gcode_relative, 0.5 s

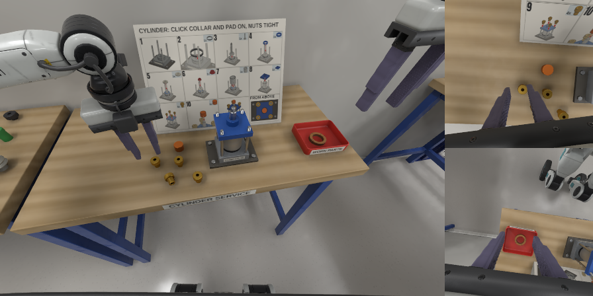R 463 -322 199, 0 0 -100, -19 98 0, 62. L 436 196 63, 7 3 -100, 35 -94 0, 37. Base. Head 0 50. Camera 147 1 425, 64 1 -77, 1 -100 0

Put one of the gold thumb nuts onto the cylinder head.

T2 G91 G1 X-1.4 Y-3.8 Z-4.2 A-1.2 B2.7 C27.9 S37.4
